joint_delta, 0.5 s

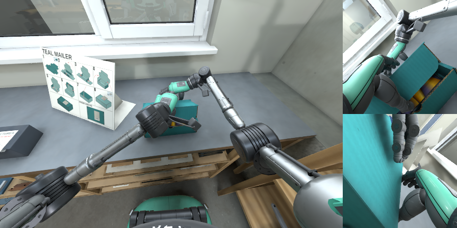R joints 57 8 -21 55 77 -86 -79, 595 -28 826, 1 34 -94, -5 94 34, 80, tips 15 -1 124, 21 94 125, 4 94 125, -12 95 122, -28 94 107. L joints 39 21 -54 126 -4 -82 46, 476 -33 893, 35 -10 -93, -89 26 -36, 96, tips 15 9 123, 21 -105 124, 4 -105 125, -13 -106 121, -28 -103 103. Torso joints 211. Base. Head -4 40. Camera 154 -5 1256, 64 -5 -76, -6 -100 1

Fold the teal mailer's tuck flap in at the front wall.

R499500500502500500499499t500501500i501500500m500500500r500500500l500501500 L477526488520464541511484t500484503i500508502m500507500r500509500l500505503 B500500500
